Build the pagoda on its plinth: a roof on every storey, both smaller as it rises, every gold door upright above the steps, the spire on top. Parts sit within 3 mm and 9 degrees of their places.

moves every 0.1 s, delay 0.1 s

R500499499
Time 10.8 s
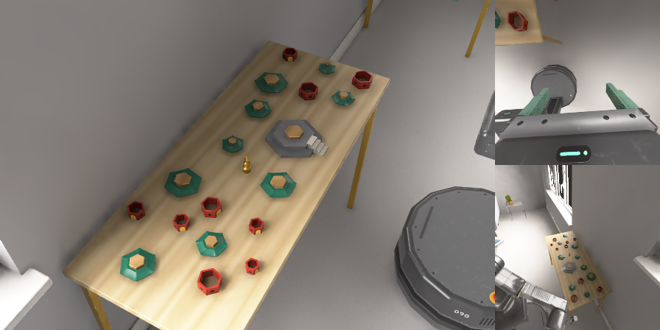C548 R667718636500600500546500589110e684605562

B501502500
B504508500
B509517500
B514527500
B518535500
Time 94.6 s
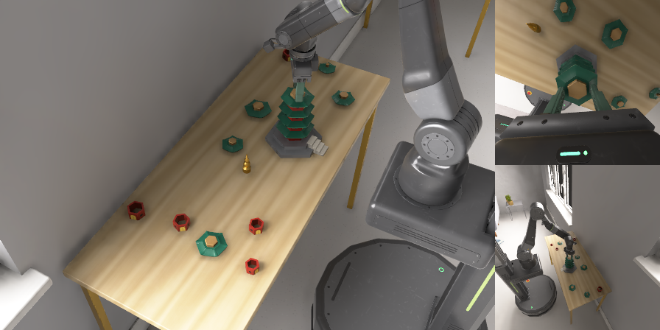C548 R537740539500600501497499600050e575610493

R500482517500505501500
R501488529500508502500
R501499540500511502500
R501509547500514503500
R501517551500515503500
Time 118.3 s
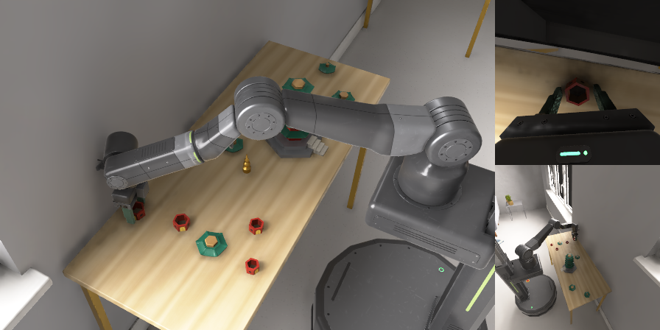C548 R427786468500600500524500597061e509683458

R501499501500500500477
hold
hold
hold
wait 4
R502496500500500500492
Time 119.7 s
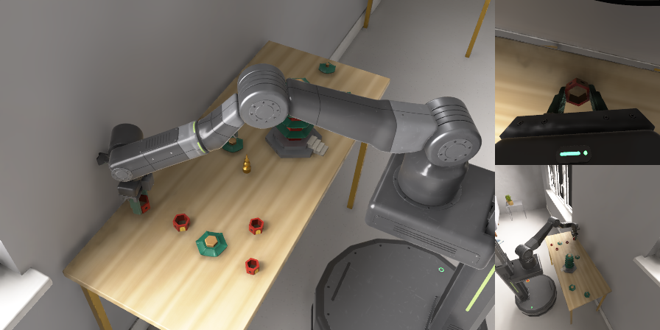C548 R434779473500600500516500599042e512671461

R540474525500486500500
R542474527500486500500
R543474528500486500500
R543474527500485499500
R543475527500485499500
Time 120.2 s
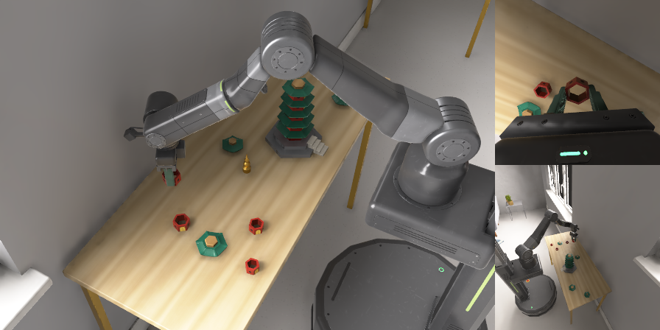C548 R456765487500600500490500599042e524646469

R543475527500486500500
R543474527501486500500
R543474528501485500500
R543475527500485499500
R543475527500486499500
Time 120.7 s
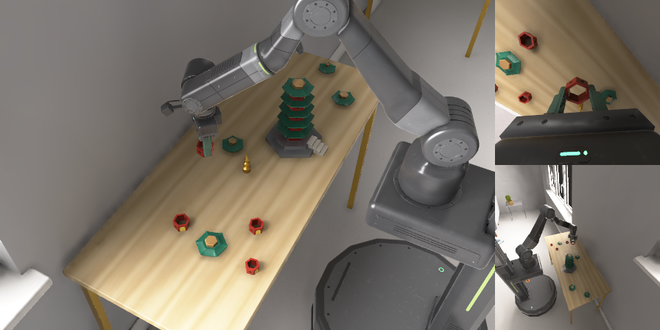C548 R478752501499600500463500593042e540629476

R543474527500486499500
R542474527500485500500
R542475527500485500500
R543475527500486500500
R543475527500486499500
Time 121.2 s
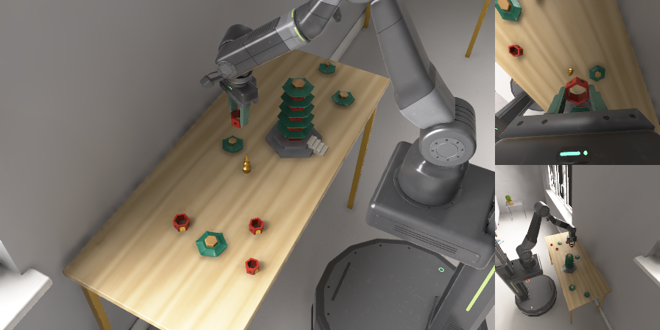C548 R500739516499600499440500580042e558615482

R542475527501485499500
R542475527501485500500
R543475527500486500500
R543478527500486500500
R542482526500486499500
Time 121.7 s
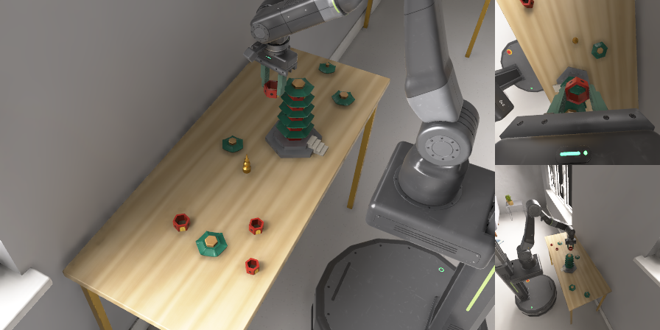C548 R523726530499600500421500561042e577607485

R537491523501488499500
R530499519501490500500
R520506512500493500500
R510509507
R504508502
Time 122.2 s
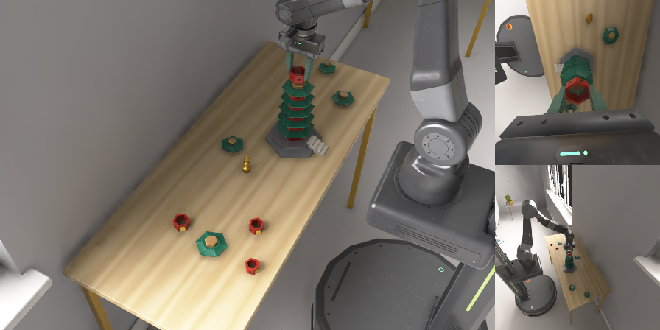C548 R536726539500600500412500548042e582606488

R501505500
hold
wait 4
R500500499
R500500498
hold
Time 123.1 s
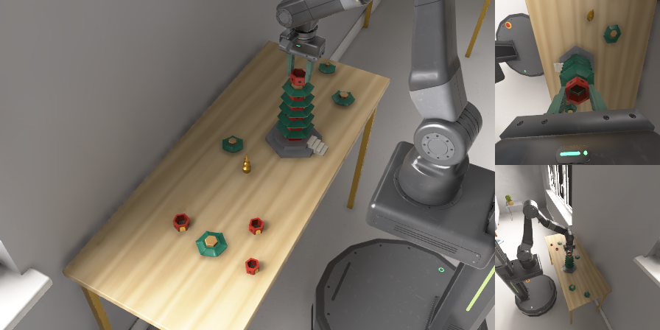C548 R536728539500600500412500548042e582606488

hold
hold
R501502500
R501504500501500500500
R501506500
R501507499
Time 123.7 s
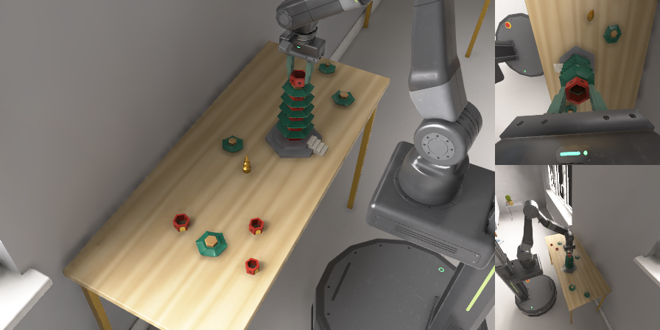C548 R536729539500600500412500548042e581606489

R500506499
R500504499
hold
R501500500
hold
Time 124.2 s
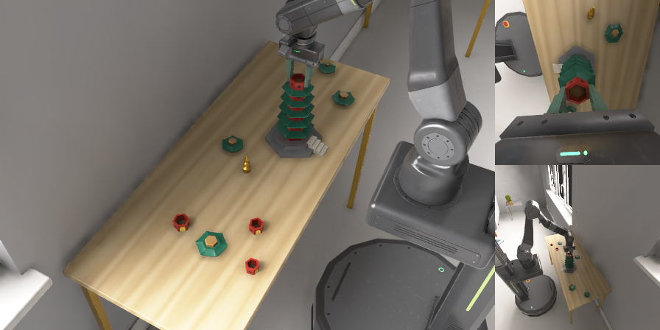C548 R536731539500600501412500548042e579607489

hold
R501500499500500500515
hold
hold
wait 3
R500497500
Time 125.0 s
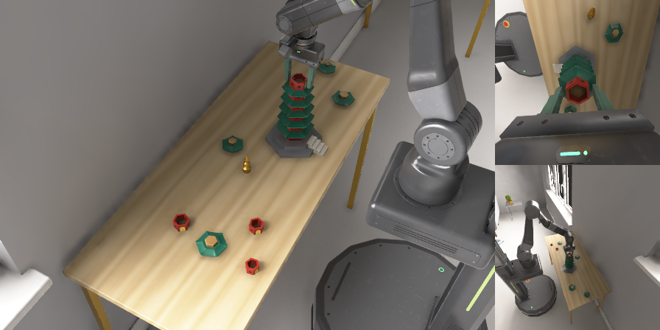C548 R536731539500600501412500548057e579607489

R500494499
R498489495
R494486489500500500490
R488489479500501500500
R483497469
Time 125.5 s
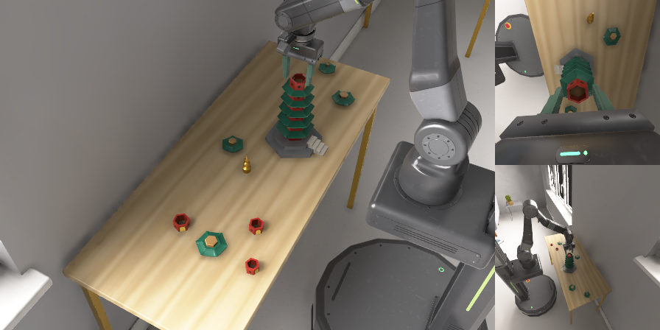C548 R533727534500600500413500549057e582605486

R479506462500502500500
R476514459500502500500
R475519458499502500500
R475521458499502501500
R476522458500502501500
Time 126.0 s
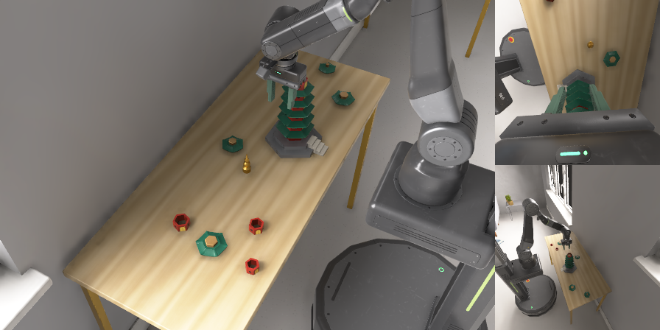C548 R521734513500600500414500552047e573607479

R476522458500502500500
R476522458499502500500
R476522458499502501500
R476521458500503501500
R476521458
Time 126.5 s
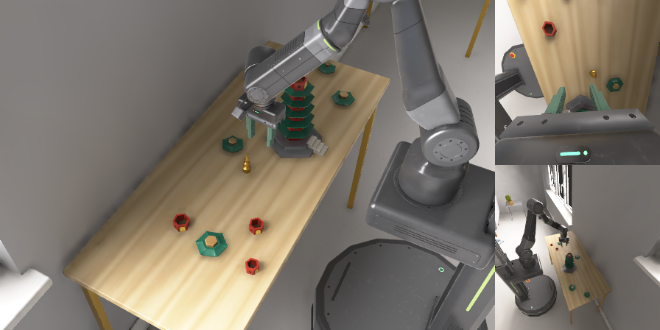C548 R508746491500600501417500555047e560613470

R476521459499502500500
R476521459499502500500
R476521459499502501500
R476522458500502501500
R476521458500502501500
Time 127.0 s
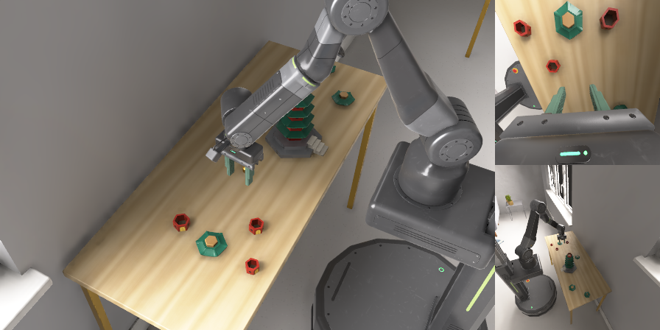C548 R494758468500600501419500558047e546623458

R476521459499502500500
R477521460499502500500
R478521461499502501500
R481520466500502501500
R485520474
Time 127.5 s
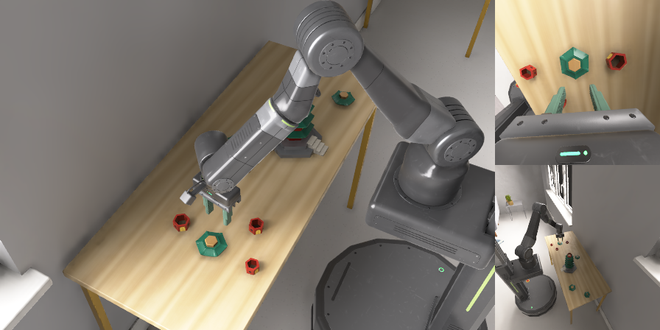C548 R482770447500600501421500562047e536635445

R491517484
R496514492
R499508497499501501500
R500505500
R501501501
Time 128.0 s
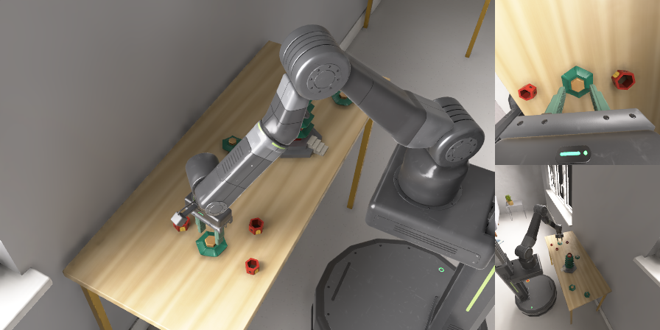C548 R479777443500600500422500562047e532641441

hold
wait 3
R501498501
hold
hold
hold
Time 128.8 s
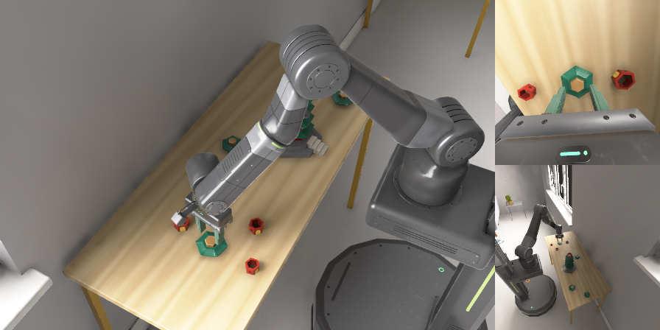C548 R479776443500600500422500562047e532641442

R501508501
R502516501
R501516500
R501511500
R501505500
hold
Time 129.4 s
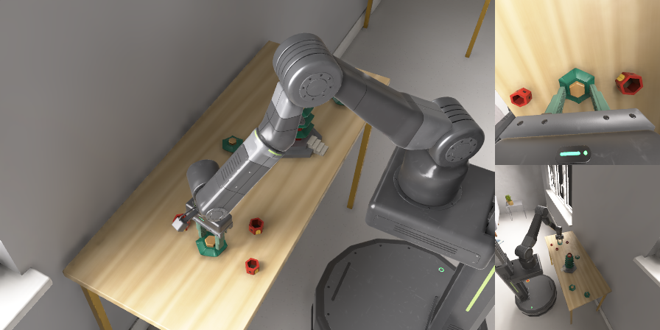C548 R479783443500600500422500562047e528646441

hold
R501499501500500500477
hold
hold
hold
hold
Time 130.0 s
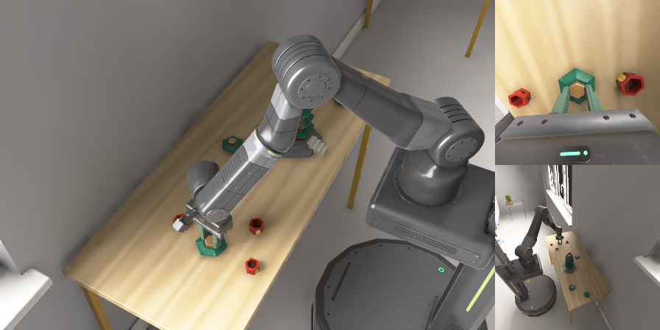C548 R479783443500600500422500562028e528646441

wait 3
R502497500500500500492
R503493502
R506486508500499500500
R509480516
R515474525500499500500
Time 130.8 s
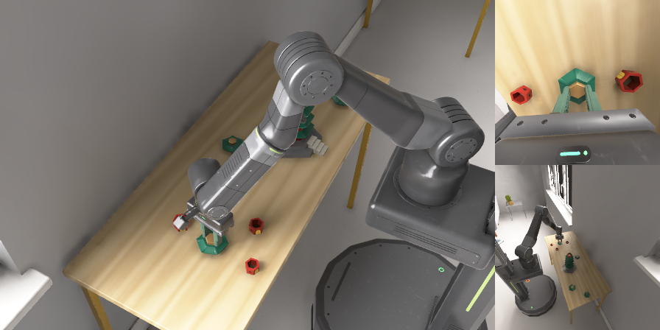C548 R481779445500600500421500562028e531641443

R521471532500498500500
R524470538500498500500
R524470540500498500500
R524471540500498500500
R525471540501498500500
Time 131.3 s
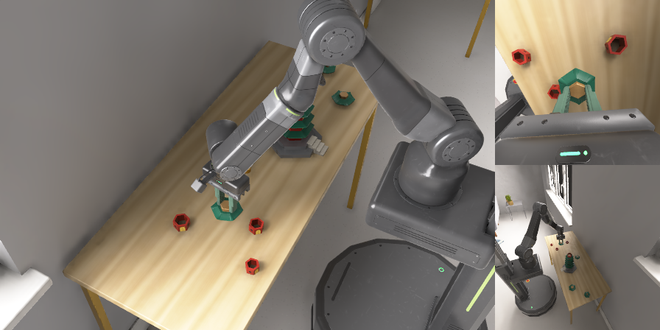C548 R491764464500600499419500559028e542626456

R525471540501498500500
R525470540500498499500
R525470541500498499500
R525470541500498500500
R525471540501498500500
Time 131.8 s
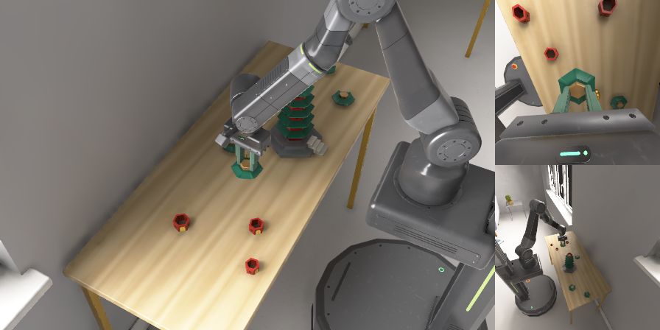C548 R504749485500600500417500556028e558614469

R525471540501498500500
R525471540500498500500
R525470540500498500500
R524470540501498500500
R524471540501498500500
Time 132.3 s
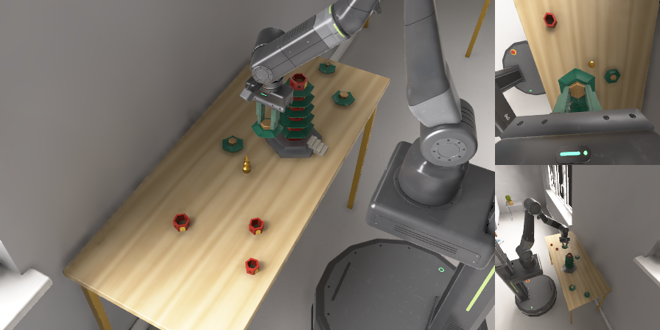C548 R517734506499600499415500553028e575607477

R524471540500498499500
R525472540500498499500
R525475541501498500500
R524479540501498500500
R522489535
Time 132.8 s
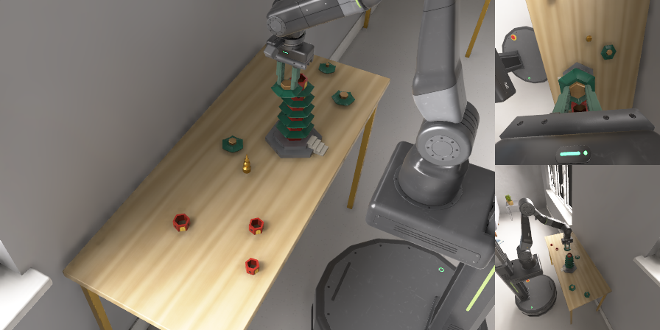C548 R530719528499600500413499550028e586603481

R517498529500499500500
R511506519
R506509509501499500500
R503508503
R501505500
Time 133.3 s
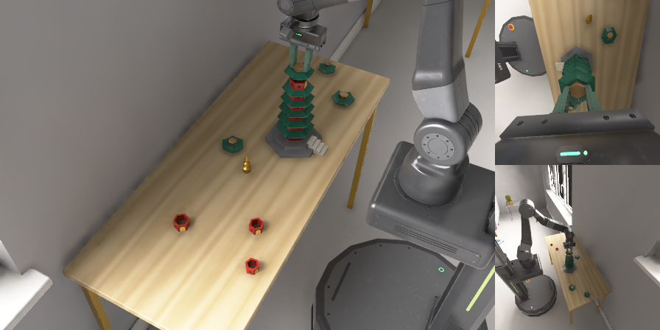C548 R536720539499600500412499548028e586604486

hold
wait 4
R500500499
hold
hold
hold
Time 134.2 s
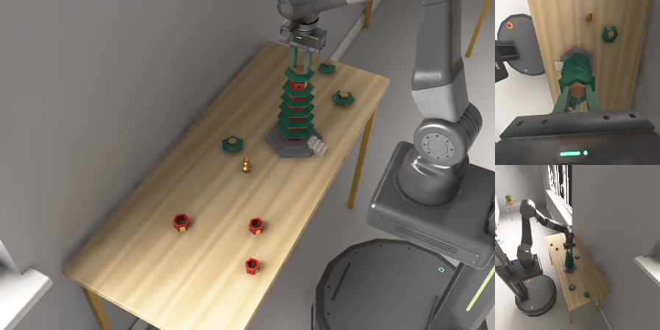C548 R536721539499600500412499548028e585604486

R501502499
R500504499
R500506499
R501507499
R501507499
R501505499
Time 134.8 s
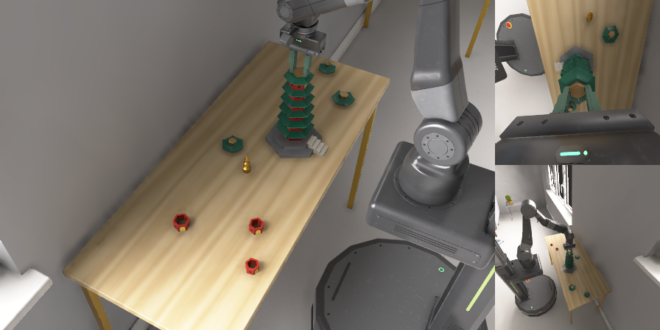C548 R536724539499600500412499548028e583605487

hold
hold
R501501499500500499515
hold
hold
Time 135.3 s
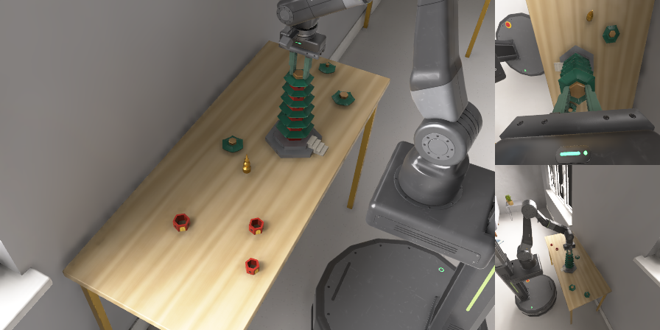C548 R536725539500600500412500548038e583605487

R501500500
hold
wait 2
R500497499
R500493499
R497489495500501501500
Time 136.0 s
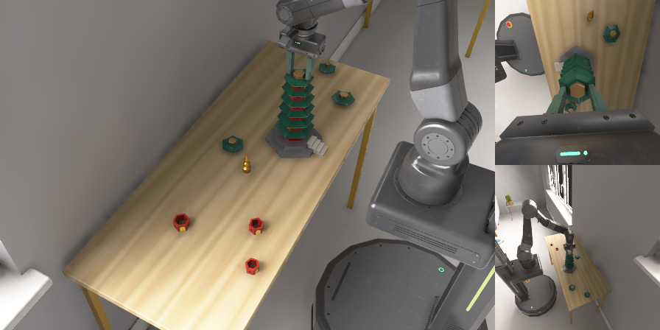C548 R536724539500600500412500548043e583605487

R492487490500503501514
R483491482500505500500
R475498474500507500500
R470508468500509500500
R468517465500511500500
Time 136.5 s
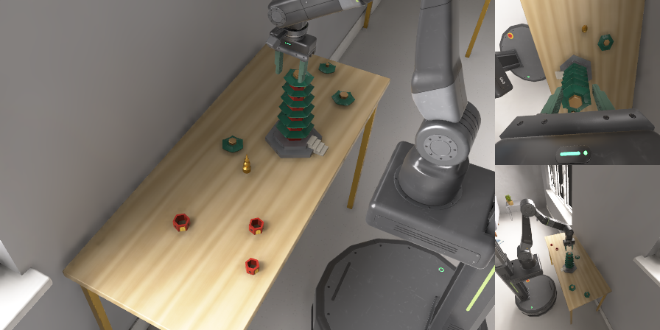C548 R526722528500600501418499557057e581605482

R467523465499511500500
R466524465499511500500
R467525465500511500500
R467525465500511501500
R467525465500510501500
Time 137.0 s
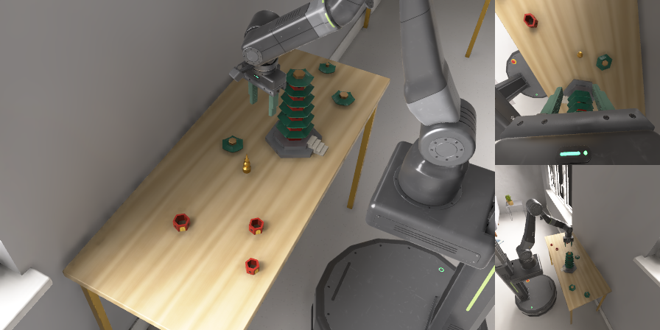C548 R508735510500600501431500573057e565611478

R467525465500510501500
R467525466499511501500
R468524466499511500500
R468524466500511500500
R468525465500511501500
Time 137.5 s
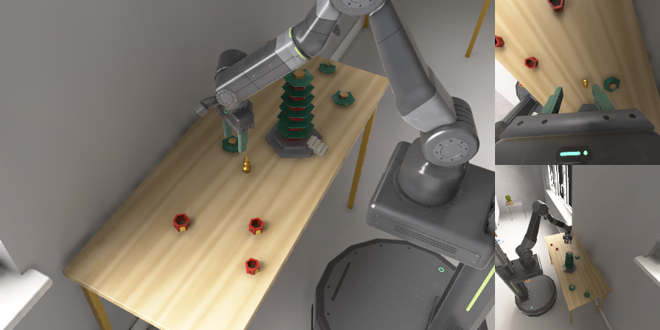C548 R490749491501600500447500585057e548621471

R468525465500511501500
R467524466500511501500
R467524466499511501500
R468525466499510501500
R468525466500510500500
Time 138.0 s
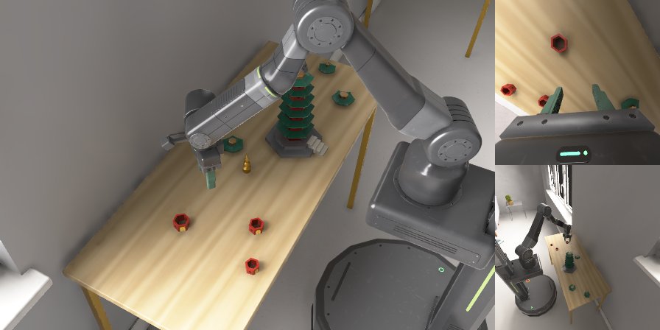C548 R472763473500600500465500594057e533635461

R469524467500510500500
R473523472499509501500
R479522478499507501500
R487519486500505501500
R494515493
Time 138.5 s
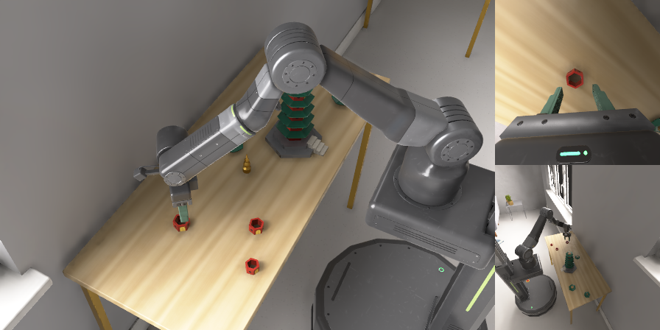C548 R459775459500600500480500598057e523650452

R499509498
R500504500
R501501500
hold
hold
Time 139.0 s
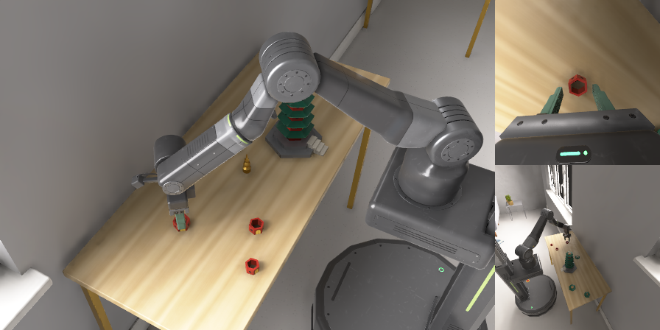C548 R458778458500600500480500598057e522652452

hold
hold
hold
R502498502
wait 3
R501504500
R501510500
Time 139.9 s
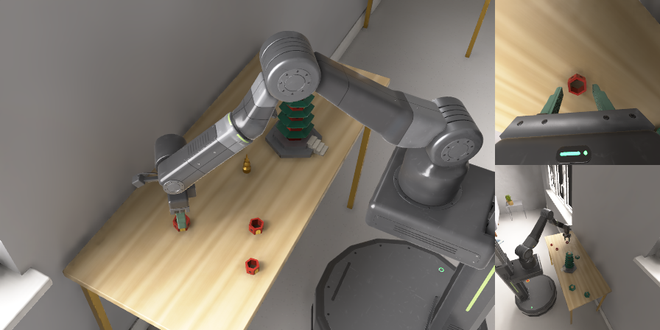C548 R459778459500600500480500598057e522652452

R501514500
R500514500
R501512500
R501508500
R501503500
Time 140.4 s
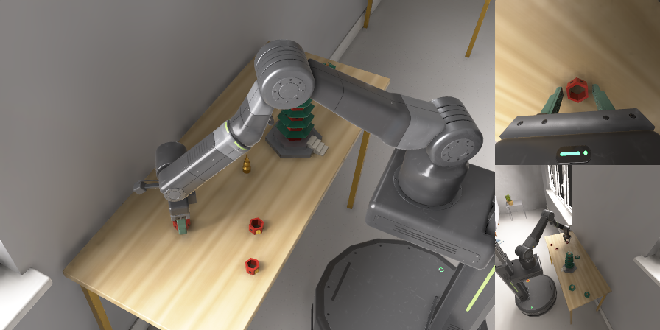C548 R459785459500600500480500598057e519657451

hold
hold
R501499501500500500477
hold
hold
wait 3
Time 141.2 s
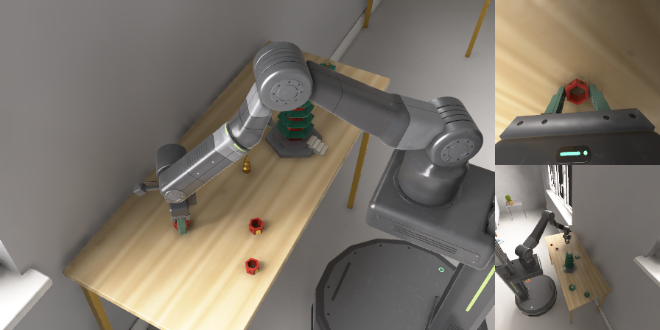C548 R459786459500600500480500598038e519657452

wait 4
R502496500500500500492
R503493502
R507486507500498500500
R513479513500496500500
R521472521499494500500
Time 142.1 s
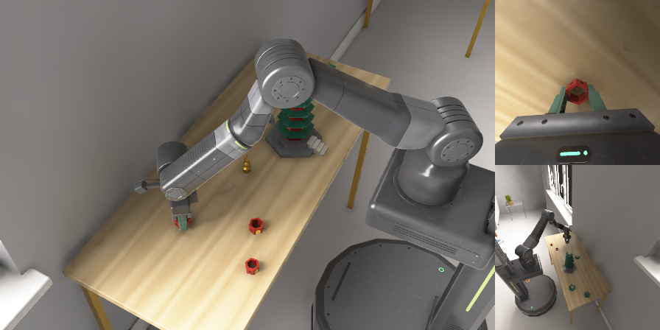C548 R460782461500600500478500598038e522652453

R527469527500492500500
R531468532500490500500
R533468533500489500500
R534468534500489500500
R533468533500490499500
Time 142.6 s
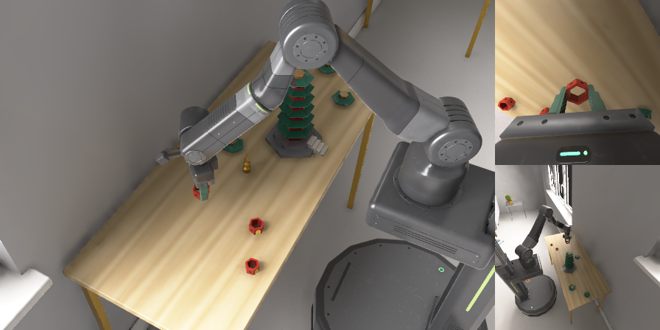C548 R475766476499600500462500592038e534634464

R533469533501490499500
R533469534501489500500
R534468534500489500500
R533468534500490500500
R533469533500490500500
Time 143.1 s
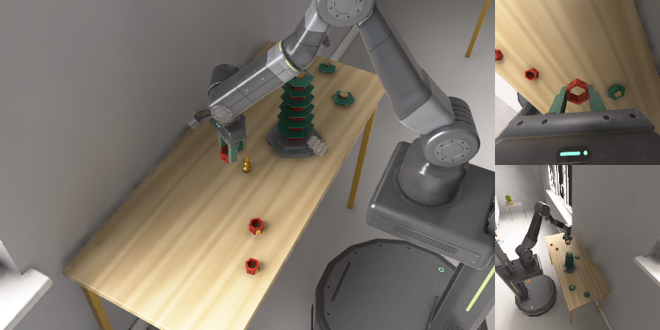C548 R493749494499600500445500583038e551619473

R533469533500489499500
R533468533500489499500
R533468533501490500500
R533469533501490500500
R533469533500489500500
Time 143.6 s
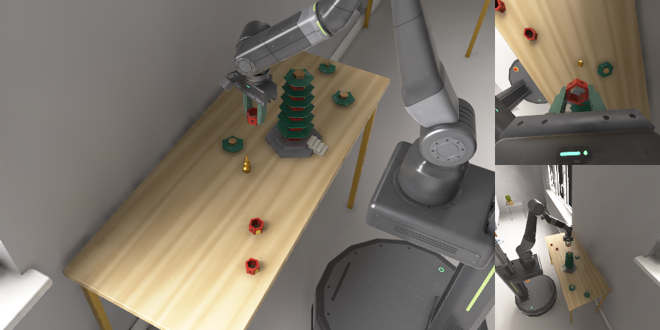C548 R510733512499600500430500571038e570609479

R533469533500489500500
R533469533501490500500
R533472534501490499500
R533477534500490499500
R529488530500491500500
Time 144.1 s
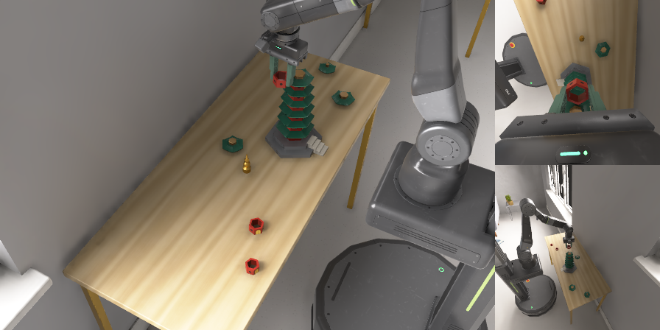C548 R527717530500600500417500556038e585604482

R525498524501493500500
R516505516501495499500
R508508508
R503508503
R501506500
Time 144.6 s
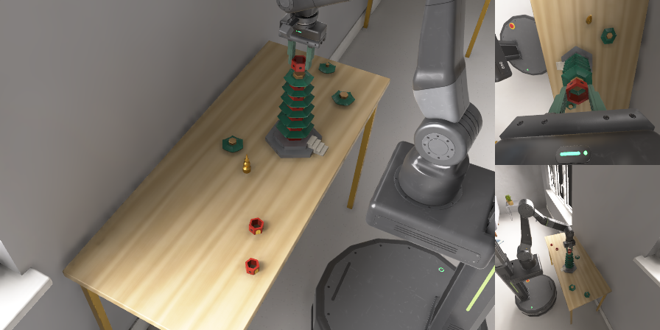C548 R536718539500600500412500548038e587604485

hold
hold
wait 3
R501500499
R501500498
hold
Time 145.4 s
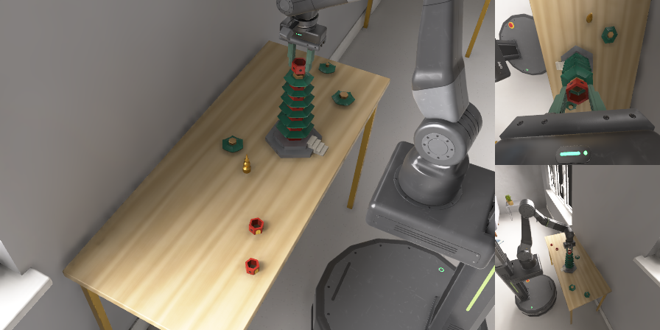C548 R536719539500600500412500548038e586604485

hold
hold
R500502500
R500505500
R501509500
